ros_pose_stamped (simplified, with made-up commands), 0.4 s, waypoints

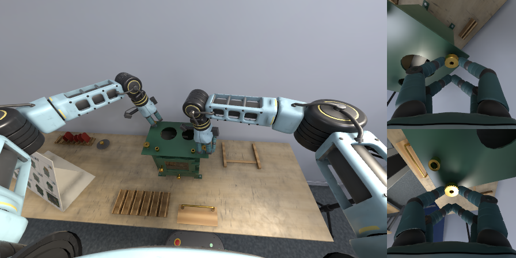R 434 -37 301, -7 -25 -97, 96 -28 0, 17, tips 18 -16 130, 19 17 130, -19 6 127, -19 -4 127. L 574 208 301, 15 -21 -97, 82 58 0, 18, tips 18 17 130, 19 -17 131, -19 -6 126, -19 6 126. Base. Camera 132 7 782, 64 4 -77, 6 -100 0
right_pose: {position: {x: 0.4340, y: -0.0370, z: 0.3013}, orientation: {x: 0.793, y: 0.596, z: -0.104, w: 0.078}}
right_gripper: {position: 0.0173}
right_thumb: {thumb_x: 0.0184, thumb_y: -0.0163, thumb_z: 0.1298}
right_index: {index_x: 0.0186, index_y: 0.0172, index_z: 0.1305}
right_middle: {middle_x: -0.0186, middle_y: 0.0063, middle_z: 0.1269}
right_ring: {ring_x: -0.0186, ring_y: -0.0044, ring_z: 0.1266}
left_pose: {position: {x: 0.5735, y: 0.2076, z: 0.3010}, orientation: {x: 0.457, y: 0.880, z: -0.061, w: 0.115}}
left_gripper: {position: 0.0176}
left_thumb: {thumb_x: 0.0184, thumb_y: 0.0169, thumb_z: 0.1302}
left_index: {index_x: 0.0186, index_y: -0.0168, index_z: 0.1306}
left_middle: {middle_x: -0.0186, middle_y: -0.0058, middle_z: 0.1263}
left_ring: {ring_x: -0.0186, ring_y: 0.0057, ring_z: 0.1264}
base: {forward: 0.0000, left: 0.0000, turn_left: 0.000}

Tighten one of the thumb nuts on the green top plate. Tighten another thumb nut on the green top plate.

right_pose: {position: {x: 0.4220, y: -0.0254, z: 0.3018}, orientation: {x: 0.983, y: 0.128, z: -0.130, w: 0.017}}
right_gripper: {position: 0.0023}
right_thumb: {thumb_x: 0.0184, thumb_y: -0.0034, thumb_z: 0.1249}
right_index: {index_x: 0.0186, index_y: -0.0047, index_z: 0.1207}
right_middle: {middle_x: -0.0186, middle_y: -0.0036, middle_z: 0.1221}
right_ring: {ring_x: -0.0186, ring_y: 0.0046, ring_z: 0.1219}
left_pose: {position: {x: 0.5573, y: 0.2044, z: 0.3018}, orientation: {x: 0.832, y: 0.539, z: -0.111, w: 0.071}}
left_gripper: {position: 0.0022}
left_thumb: {thumb_x: 0.0187, thumb_y: 0.0040, thumb_z: 0.1252}
left_index: {index_x: 0.0186, index_y: 0.0052, index_z: 0.1207}
left_middle: {middle_x: -0.0186, middle_y: 0.0022, middle_z: 0.1223}
left_ring: {ring_x: -0.0186, ring_y: -0.0023, ring_z: 0.1225}
